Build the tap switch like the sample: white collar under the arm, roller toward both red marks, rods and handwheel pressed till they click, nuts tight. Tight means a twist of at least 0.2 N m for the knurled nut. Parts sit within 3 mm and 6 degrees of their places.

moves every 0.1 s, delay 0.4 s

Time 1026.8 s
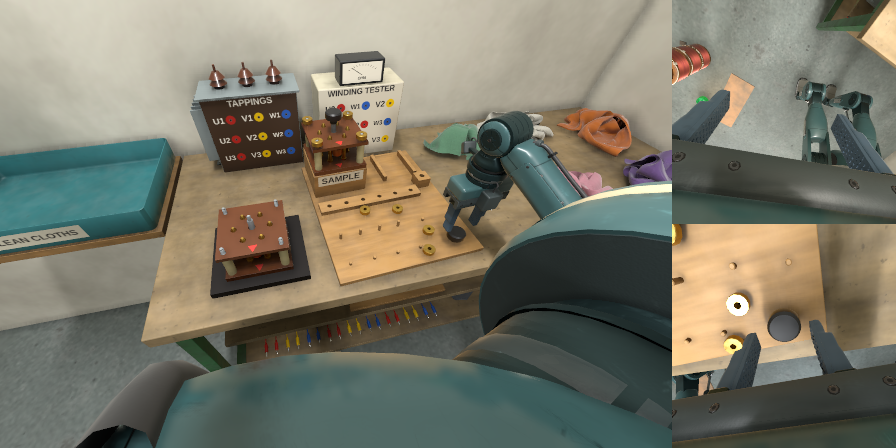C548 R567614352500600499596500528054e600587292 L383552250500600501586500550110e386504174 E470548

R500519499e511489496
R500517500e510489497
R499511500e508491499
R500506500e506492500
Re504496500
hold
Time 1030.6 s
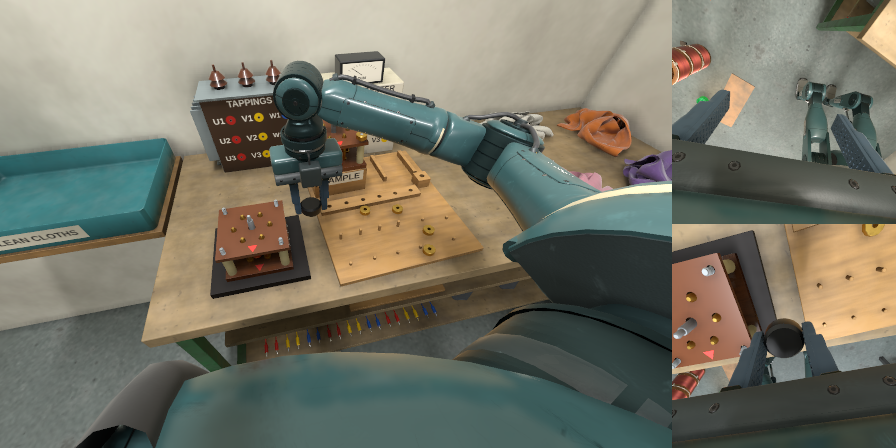C548 R485594345501600499597499525038e559558338 L383552250499600501586500550110e386504174 E470548

R469492498
R484495499
R494498500
R499500500
hold
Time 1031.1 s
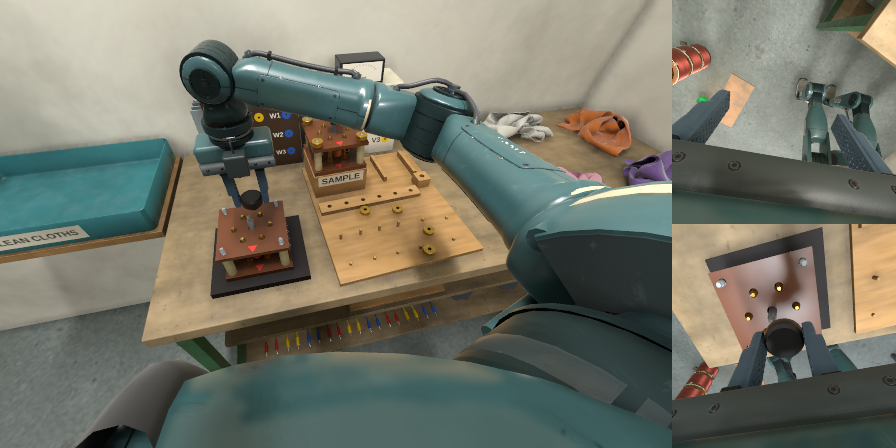C548 R460588343501600499597499524038e534548340 L383552250499600501586500550110e386504174 E470548

hold
R501504500
R501509500
R500514500
R500516500499500500500
R500514500
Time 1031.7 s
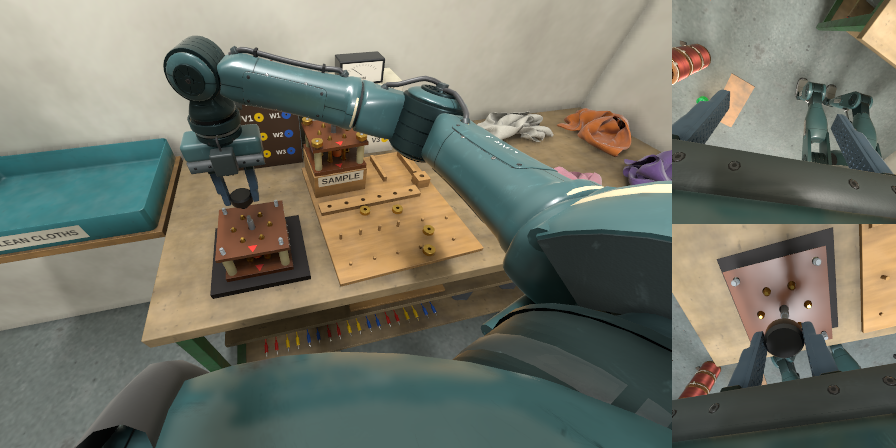C548 R457587343501600499597500524038e530547339 L383552250500600501586500550110e386504174 E470548

R500511500
R500509501
R500510502
R500507501
R500503500
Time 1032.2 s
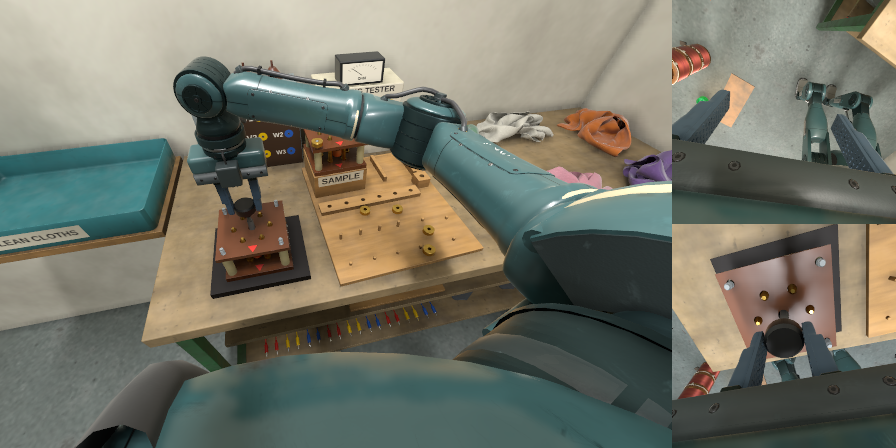C548 R457593343501600499597500524038e531550339 L383552250500600501586500550110e386504174 E470548

hold
hold
R500508500
R500513500
R500518500
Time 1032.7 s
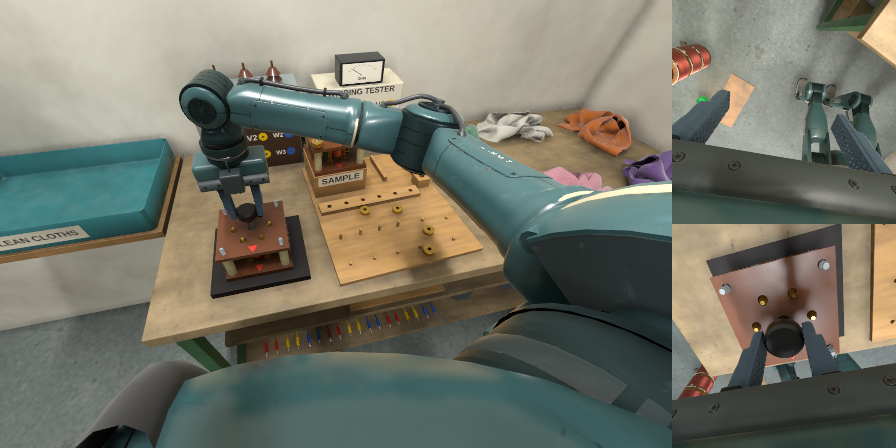C548 R457597343500600499597500524038e531552338 L383552250499600501586500550110e386504174 E470548

R501522500
R501522500
hold
R502517500
R502512500
R501507500
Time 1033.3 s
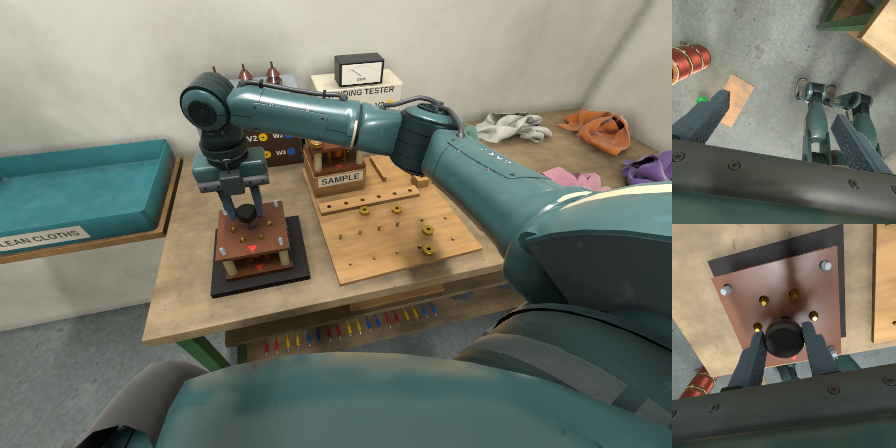C548 R456597344500600499597500524038e530553339 L383552250499600501586500550110e385504175 E470548

R501502500
R501501500
hold
hold
R500501500500500499514
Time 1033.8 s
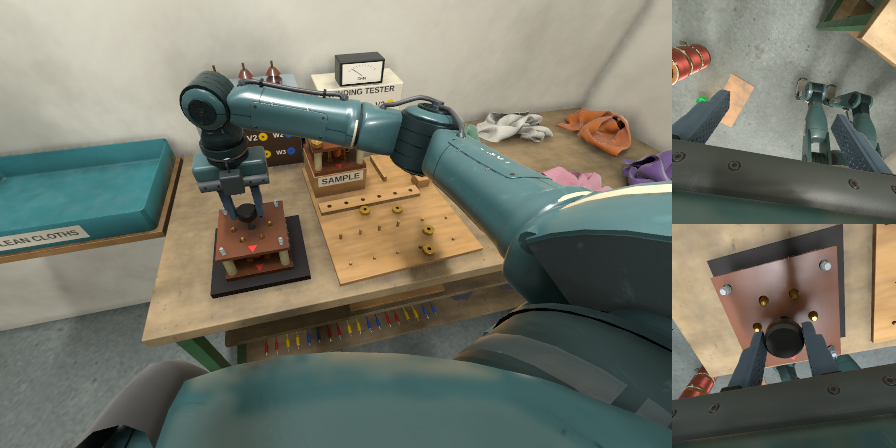C548 R457597343500600499597500524038e531552338 L383552250500600501586500550110e386504175 E470548

hold
hold
hold
R500495500
R500487500
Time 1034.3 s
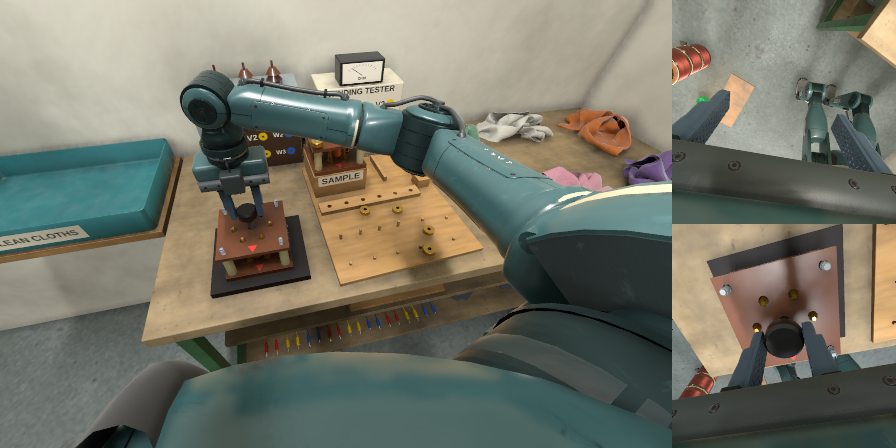C548 R457597343500600499597500524042e531553338 L383552250499600501586500550110e386504174 E470548

R506477503500500500488
R515470507e513483505
R524473512
R529485514
R534498517500499500500e534491504
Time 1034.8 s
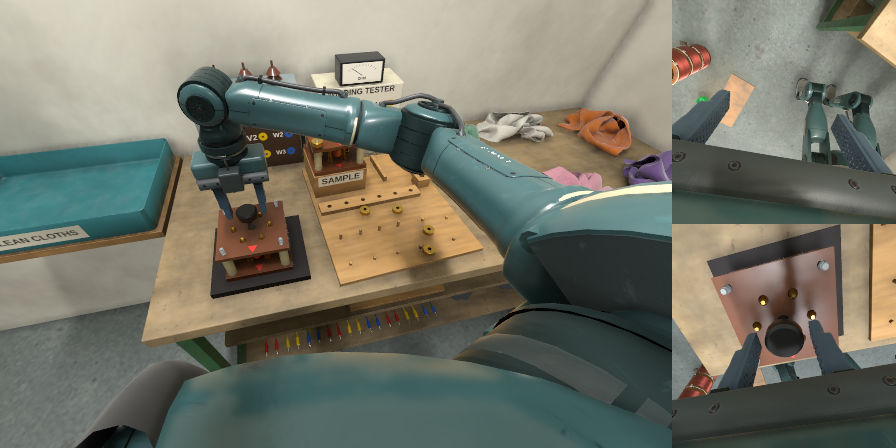C548 R457595343501600499597500524052e531551338 L383552250499600501586500550110e386504174 E470548

R541508520e542494502
R544516521500499500500e545502499
R544525521e542509496
R543530521500499500500e539511494
R543532521500498500500e537510492
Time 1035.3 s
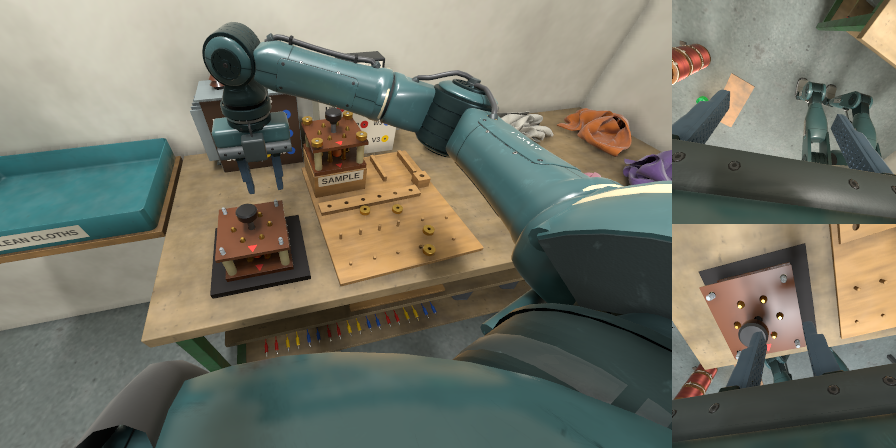C548 R469585349501600499597499524040e542545341 L383552250500600501586500550110e386504174 E470548

R543533521
R543533521500499500500
R542533521500499500500
R541532520
R535527517
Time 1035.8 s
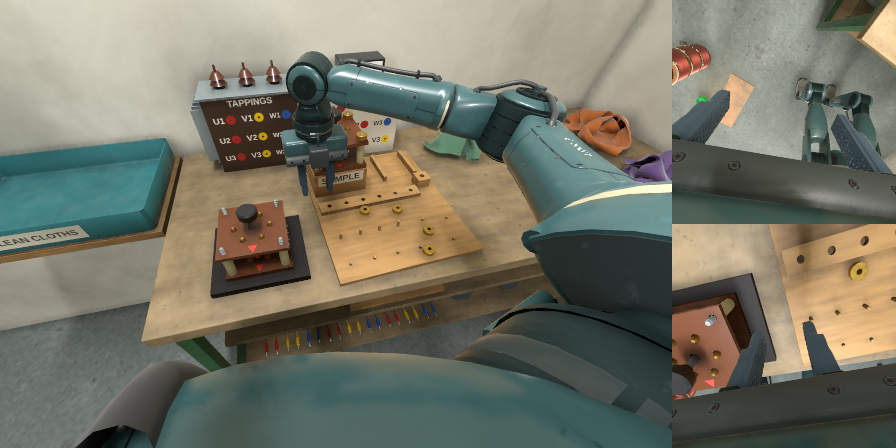C548 R492598360500600499596500527040e563548339 L383552250500600501586500550110e386504174 E470548

R525520512
R514511507
R506504503
hold
R500500500500499500500
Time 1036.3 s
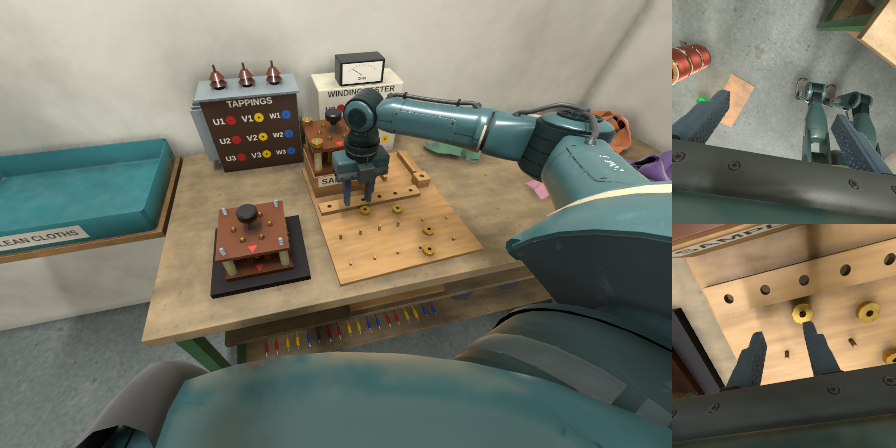C548 R513614371500600498596500528040e578553333 L383552250499600501586500550110e386504174 E470548

hold
hold
R500506500
R500512500
R500516500500500499500
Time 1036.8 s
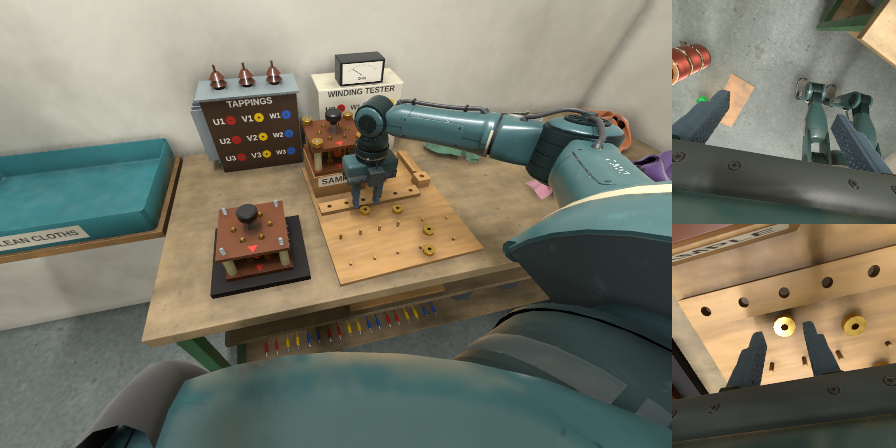C548 R517617373500600499596500528040e579554333 L383552250500600501586500550110e386504174 E470548

R500514501501500499500
R500510500
R501506500
hold
hold
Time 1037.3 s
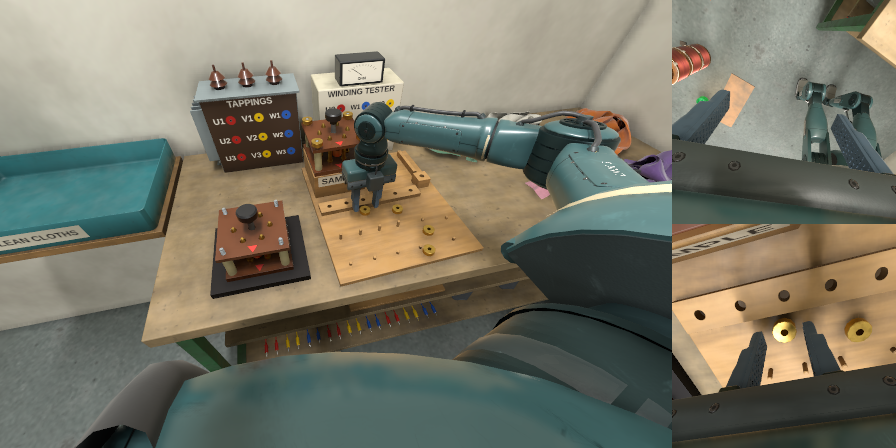C548 R517621373500600498596500529040e579555333 L383552250499600501586500550110e386504174 E470548

R499500500500500500460
hold
hold
hold
hold
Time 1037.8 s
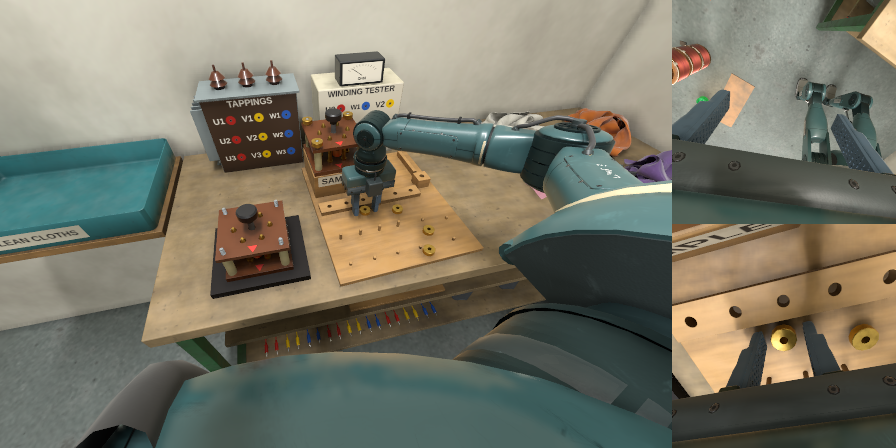C548 R517624373501600499596499529040e578556332 L383552250499600501586500550110e386504174 E470548

hold
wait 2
R499492500
R495485499
R483479495
R469479491500501500500
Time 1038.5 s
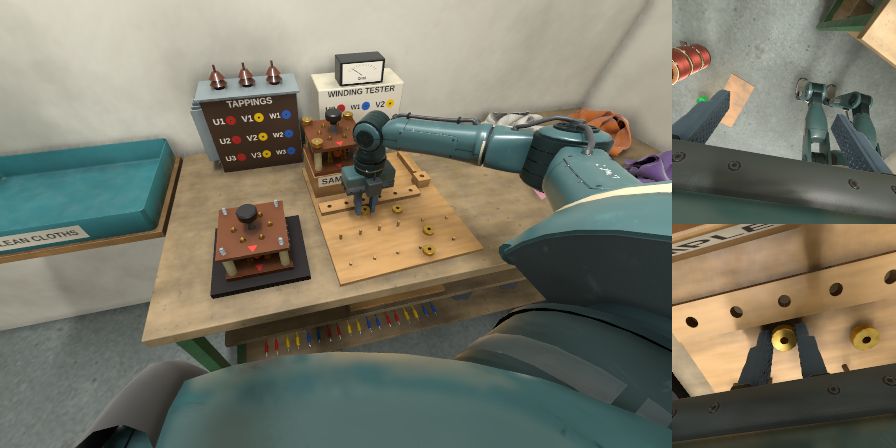C548 R517624373501600499596499529026e578556332 L383552250500600501586500550110e386504174 E470548

R459478489
R455478488499501500500
R454478488499502500500
R453479488
R452478487500502501500e463493508
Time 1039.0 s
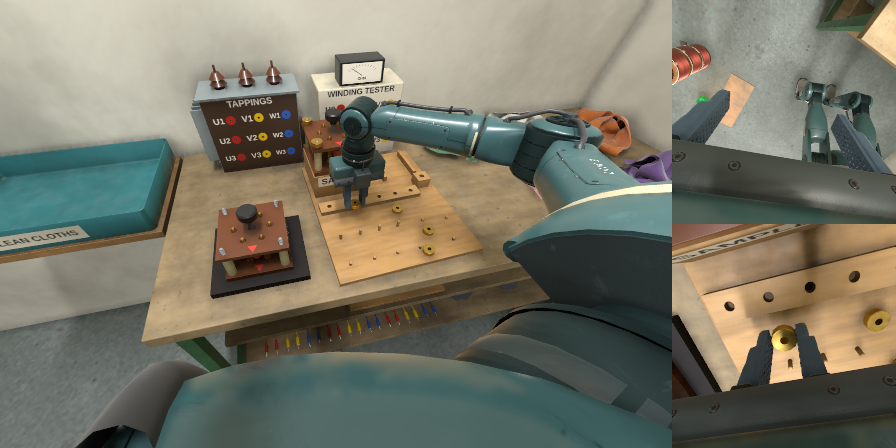C548 R508616371501600499596499528026e575555334 L383552250499600501586500550110e386504174 E470548

R453478487
R455479488500501500500
R458481489500501500500
R468485492
R480490494
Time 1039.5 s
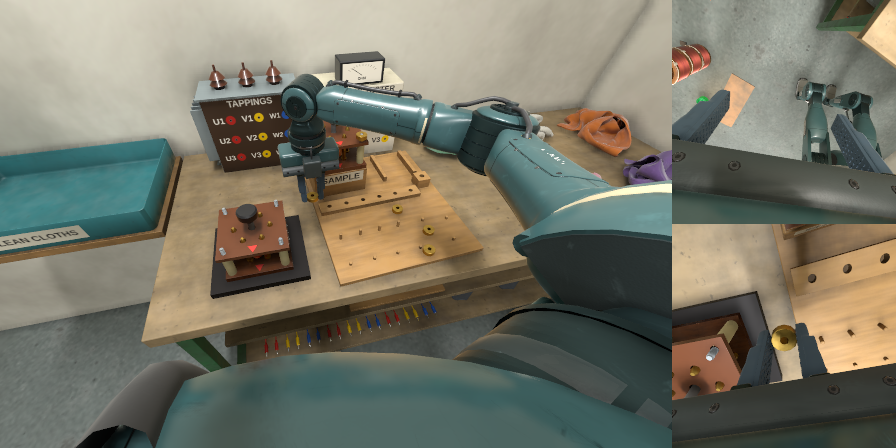C548 R484604364501600499597500525026e556553339 L383552250499600501586500550110e386504174 E470548

R490495498
hold
R500500500
hold
R500501500
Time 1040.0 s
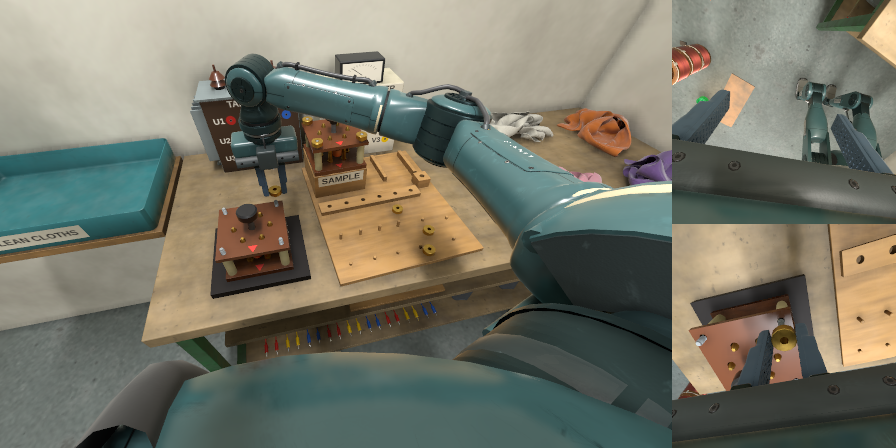C548 R467596359501600499597500524026e539550340 L383552250499600501586500550110e386504174 E470548

R500506500
R500511500
R500513500501500500500
R500511500
R500509499
R500508500
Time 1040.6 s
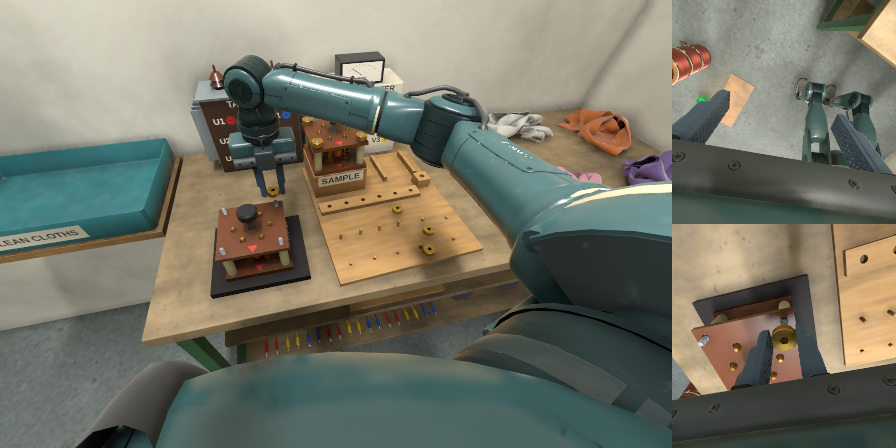C548 R467598359501600498597500524026e538550340 L383552250500600501586500550110e386504174 E470548

R500505500
hold
R500500499
hold
R500500499500500500510
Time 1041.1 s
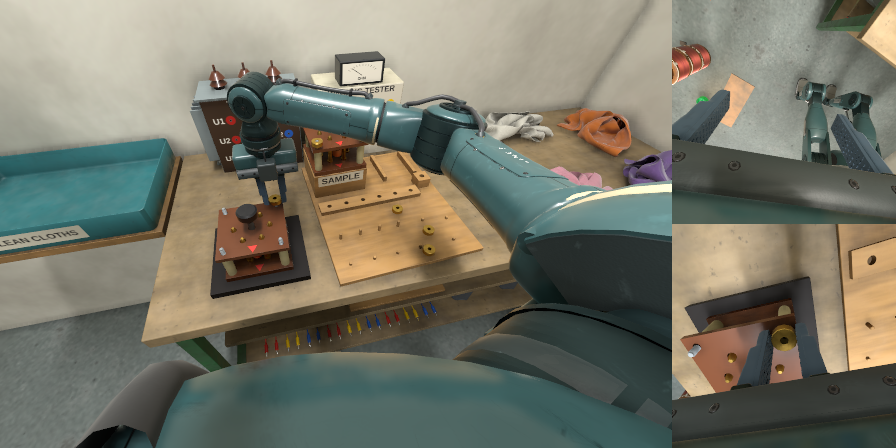C548 R467603359501600499597500524026e539553339 L383552250500600501586500550110e386504174 E470548

R500500499500500500508
hold
hold
R501500501
R503502501
R505504503
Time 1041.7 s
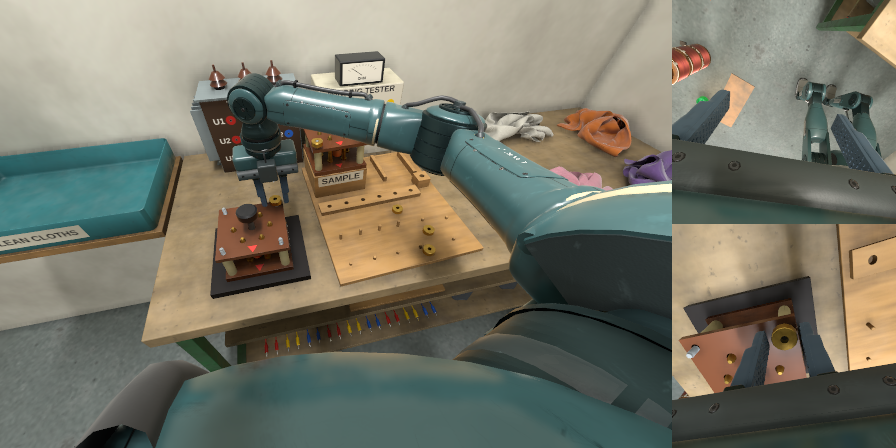C548 R467603359501600499597500524034e539553339 L383552250500600501586500550110e386504174 E470548

R503503507
R501501512
R504501515
R508501514
R514500511e509495502
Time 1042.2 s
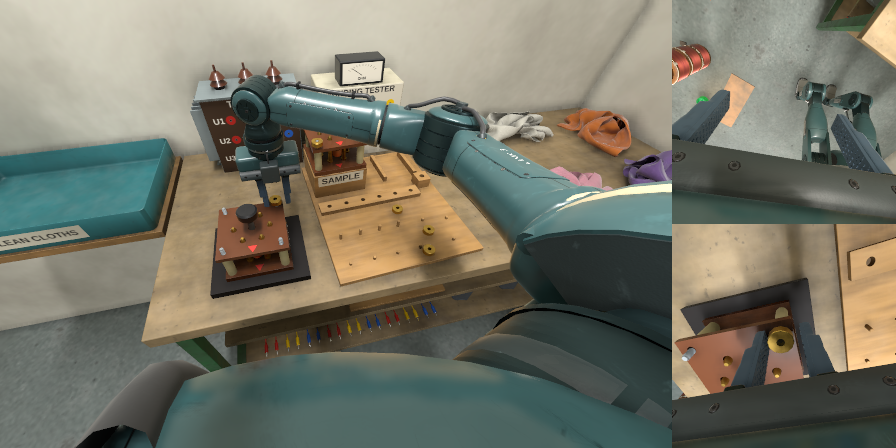C548 R468604360500600499597500524034e540554339 L383552250500600501586500550110e386504174 E470548

R518500507
R517500499
R513500494
R509500489
R506500485
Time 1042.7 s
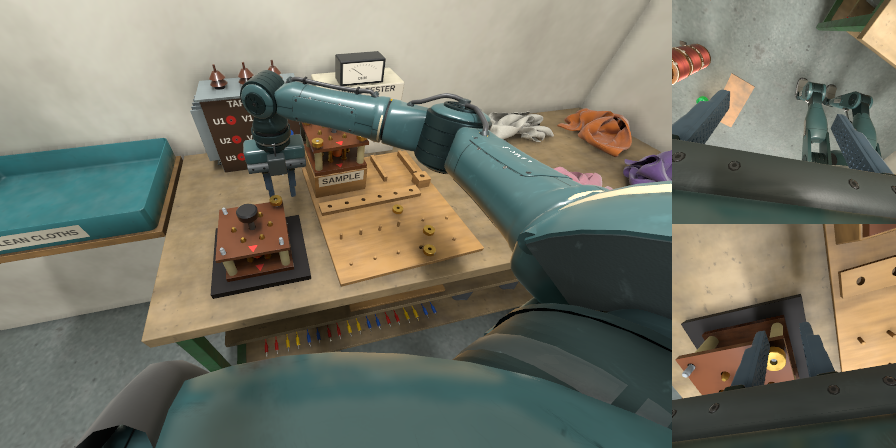C548 R471604366500600499597500524034e540552340 L383552250500600501586500550110e386504174 E470548

R503500483
R501500484
R496500484
R492500486
R486500489
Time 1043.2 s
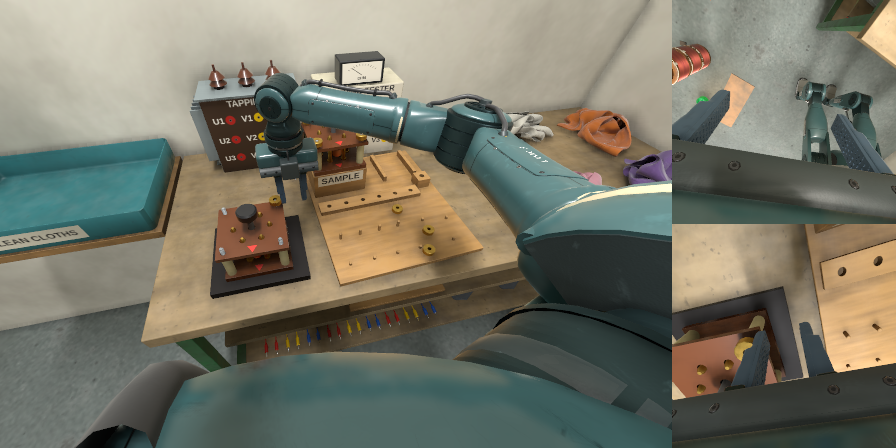C548 R476604362501600500597499524033e547553340 L383552250499600501586500550110e386504174 E470548

R482500494
R483500501
R485500507
R489500514
R494499517
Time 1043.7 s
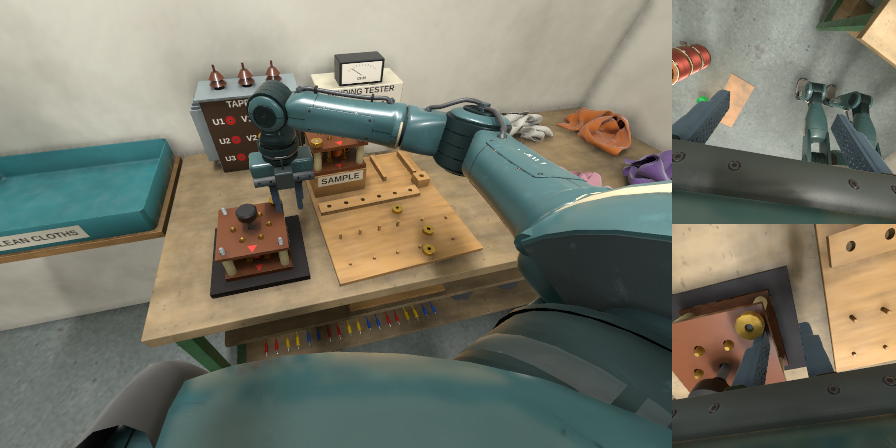C548 R474604355501600499597499524033e547554340 L383552250499600501586500550110e386504175 E470548

R497499517
R499499517
R503500517
R508500515
R514500511
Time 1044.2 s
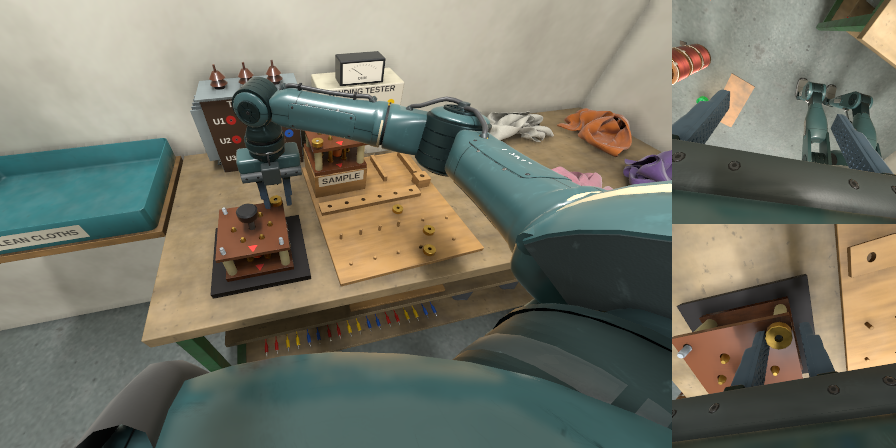C548 R468604359501600499597500524034e541553339 L383552250500600501586500550110e386504174 E470548

R518500506
R516500499
R513500494
R510500488e512498501
R506500484
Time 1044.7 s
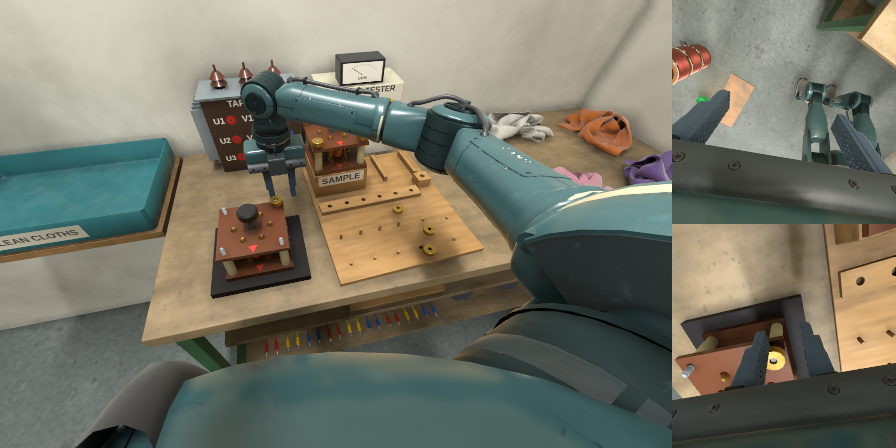C548 R470604365500600499597500524034e541553339 L383552250500600501586500550110e386504174 E470548

R503500483
R501500484
R496500484
R492499486
R486499489
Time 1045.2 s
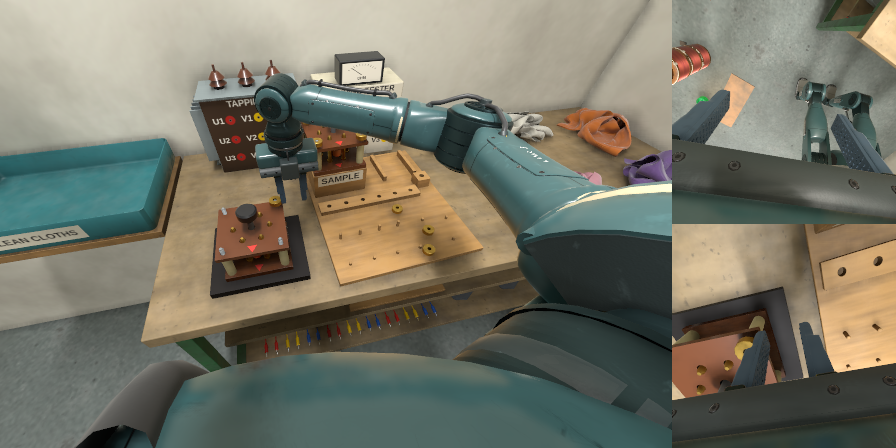C548 R476604362501600500597499524033e547553340 L383552250500600501586500550110e386504174 E470548

R482499494
R482499501
R485499507
R489499514
R494499516
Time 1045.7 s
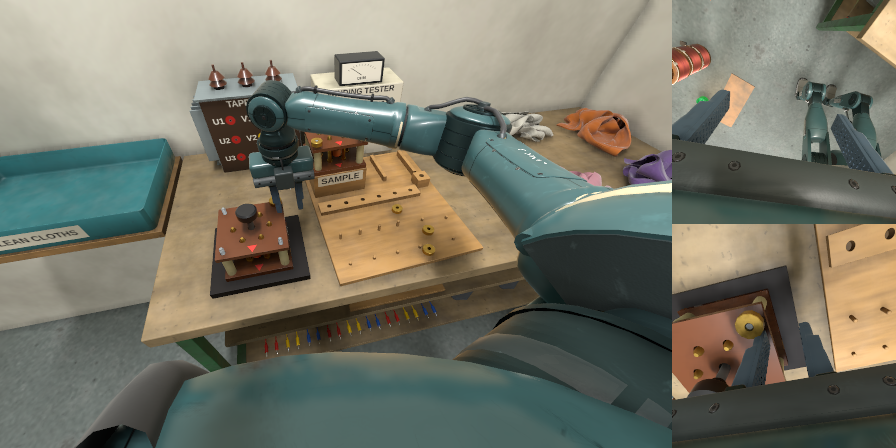C548 R474604355501600499597499524033e547554340 L383552250499600501586500550110e386504175 E470548

R495500511
R495500504
R496500501
hold
hold
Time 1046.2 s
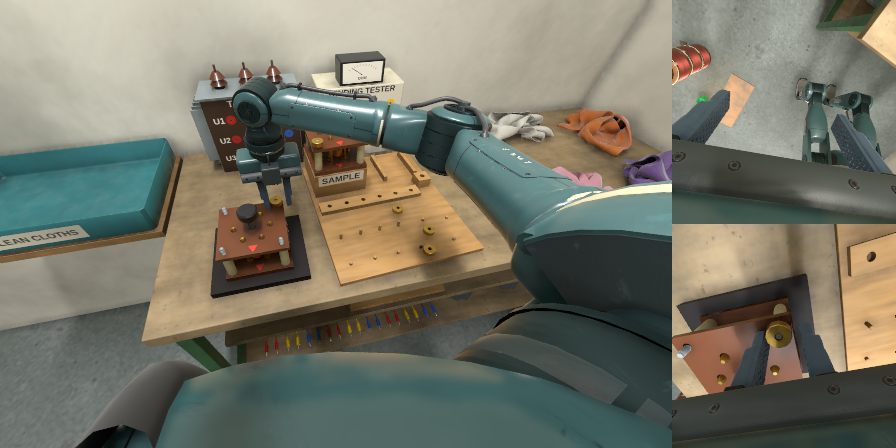C548 R468604359501600499597500524034e541553339 L383552250499600501586500550110e386504174 E470548

hold
R503499500
R505499502
R503500507
R500500511
R503500514
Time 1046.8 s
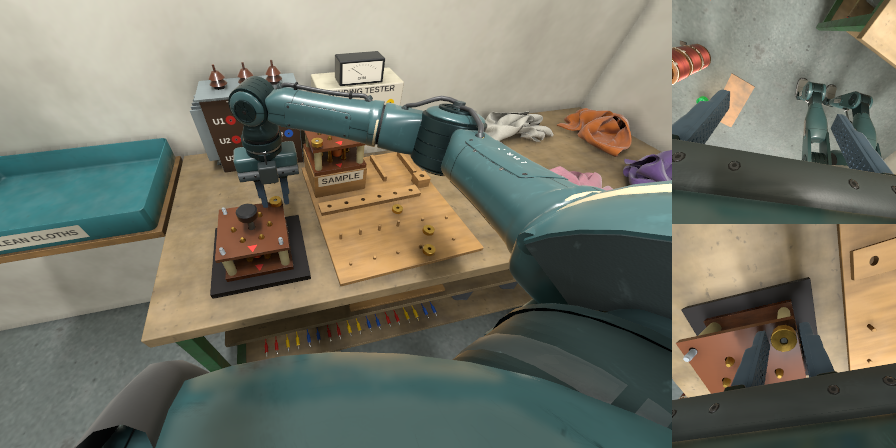C548 R467604359501600499597500524034e539553339 L383552250499600501586500550110e386504174 E470548

R507500514
R512500511
R516500507
R517500501
R515500497
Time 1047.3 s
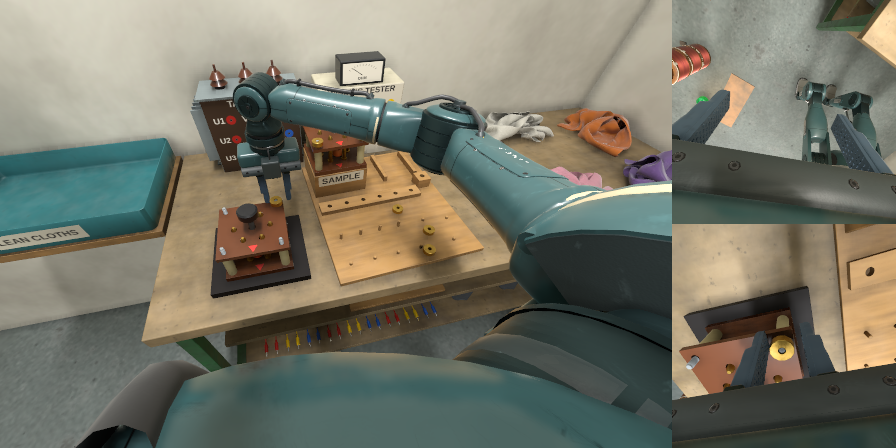C548 R468604363500600499597500524035e539553339 L383552250500600501586500550110e386504174 E470548

R511500491
R507500486
R504500484e509499500
R502500484e507499500
R500500485e504500500
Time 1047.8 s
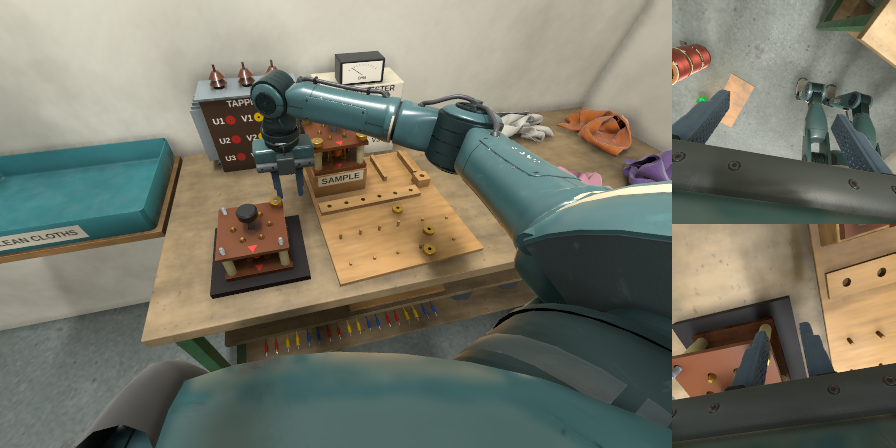C548 R474604366500600500597500523034e544553340 L383552250500600501586500550110e386504174 E470548

R498500484
R497500485
R497500487
R492500491
R486500494
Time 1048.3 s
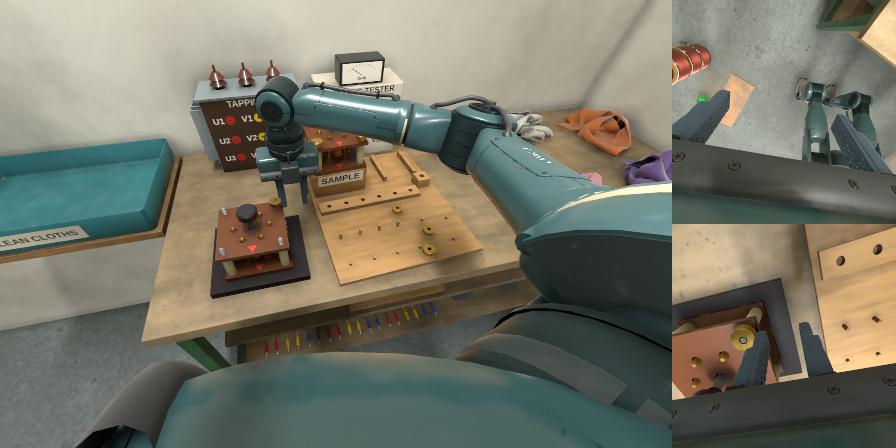C548 R477604359501600500597499523033e549553340 L383552250499600501586500550110e386504174 E470548

R480500500
R478500507
R484500513
R492500516
R498500511
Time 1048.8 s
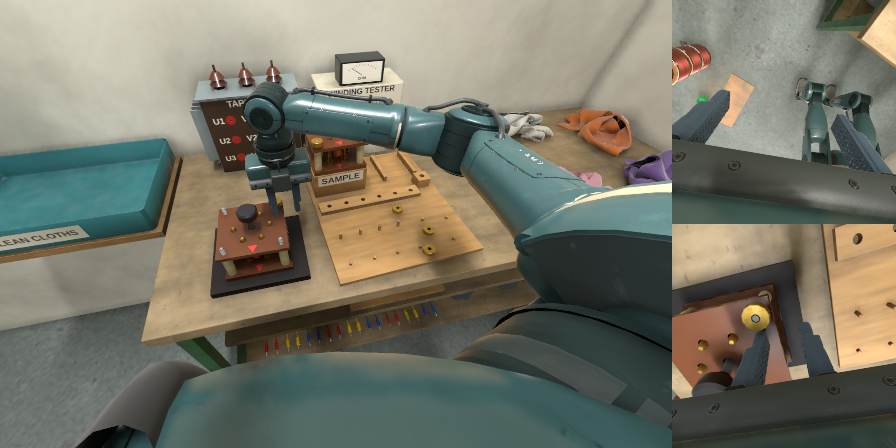C548 R473604354501600499597500524034e547554340 L383552250499600501586500550110e386504174 E470548

hold
R500500501
hold
R500500500500497500500
R500500500500480500500
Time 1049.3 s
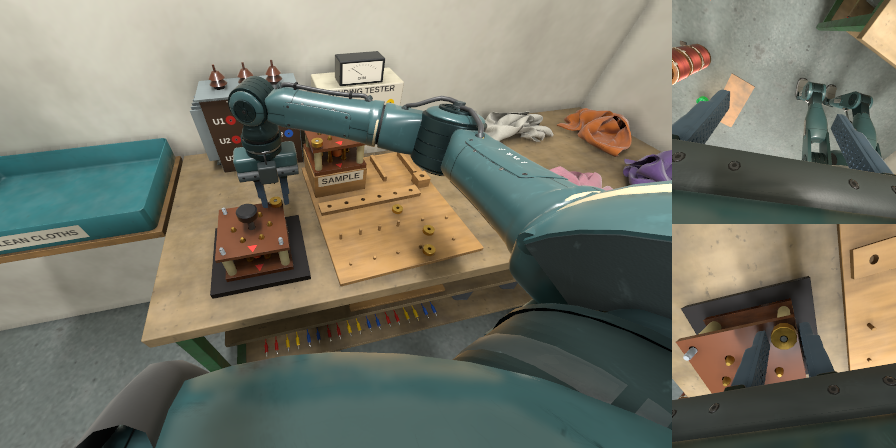C548 R467604359501600499597499524034e539553339 L383552250499600501586500550110e386504174 E470548

R500500500500461500500
R500500500500451500500e501495501
R500500500500452500500
R500500500500469500500
hold
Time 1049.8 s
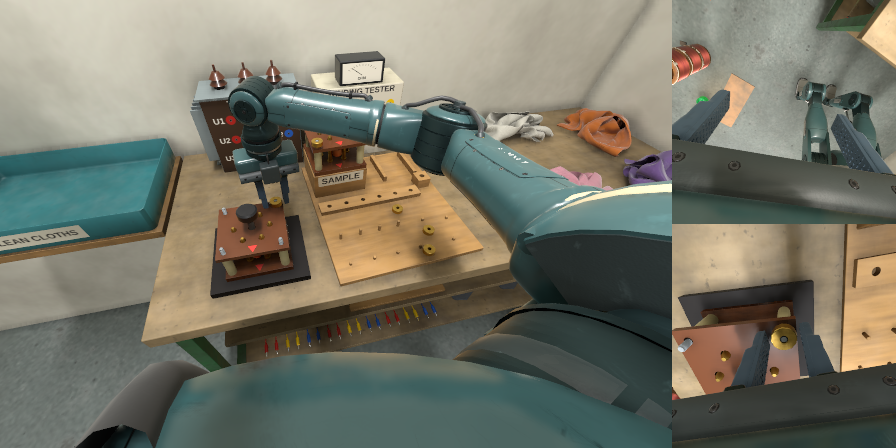C548 R467604359501600499591500542034e539553339 L383552250499600501586500550110e386504174 E470548

hold
hold
R500500500500500500484
hold
hold
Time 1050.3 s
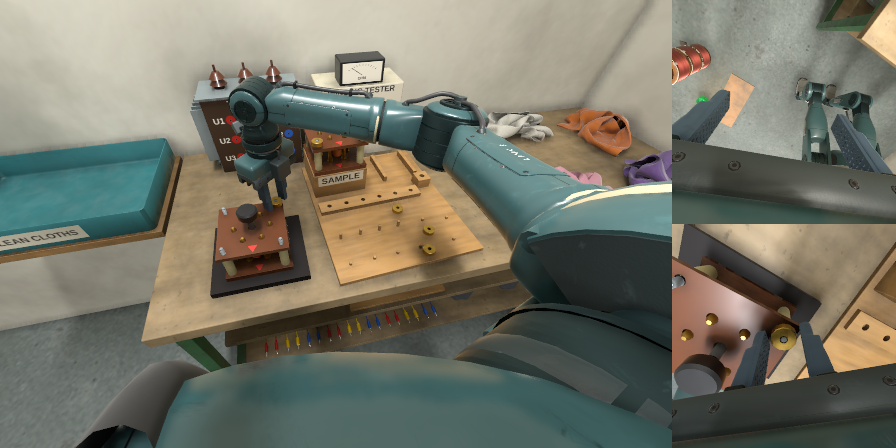C548 R467604359501600499556500583034e539552340 L383552250500600501586500550110e386504174 E470548

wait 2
R500500500500500500492
R500500500500512500500
R500500500500534500500
R500500500500551500500e500500500
R500500500500557500500
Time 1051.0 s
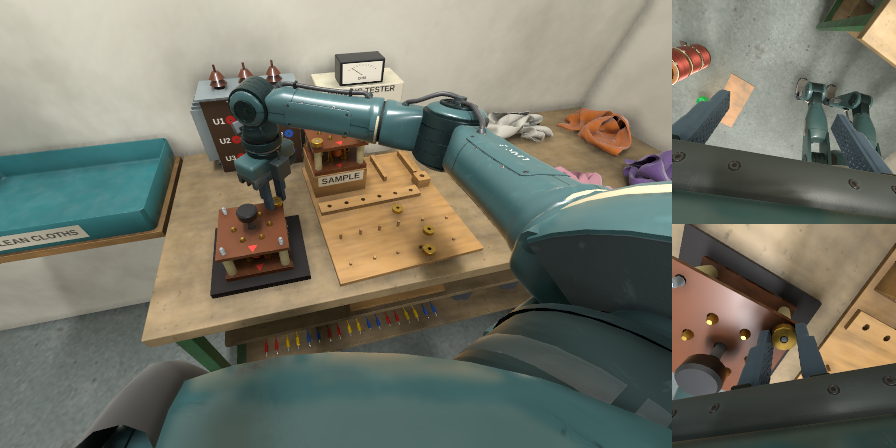C548 R467604359500600499555500583025e539552340 L383552250500600501586500550110e386504174 E470548

R500500500500557500500
R500500500500557500500
R500500500500557500500
R500500500500557500500e500504499
R500500500500557500500
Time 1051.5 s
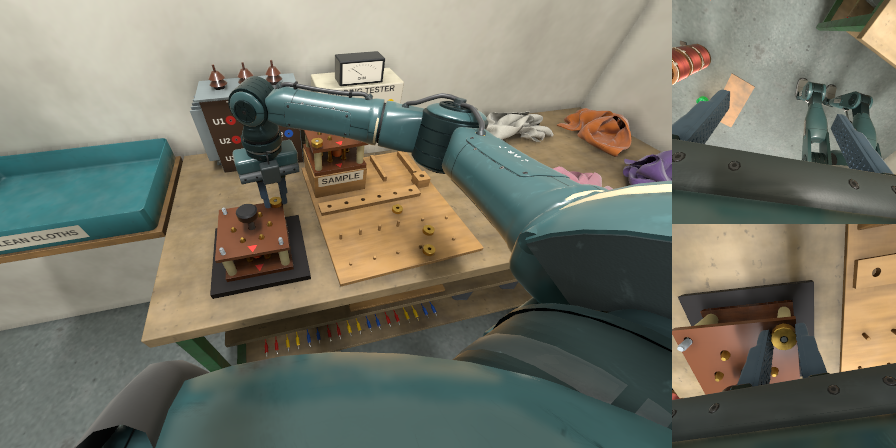C548 R467604359501600499597500526025e539552340 L383552250499600501586500550110e386504174 E470548

R500500500500558500500
R499500500500546500500
R499500500500524500500
hold
hold
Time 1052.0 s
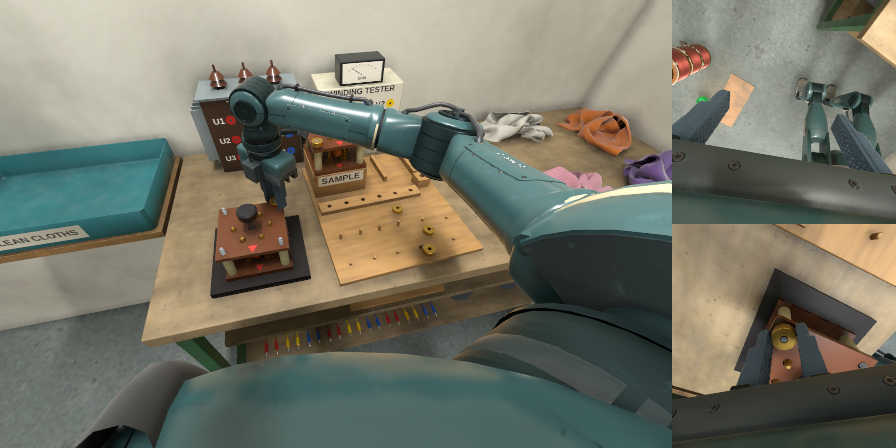C548 R467604359501600499572499431027e539555339 L383552250500600501586500550110e386504174 E470548

R500500501500522500500e501499500
R500500501500541500500
R500500501500534500504
hold
R500500501501503500490
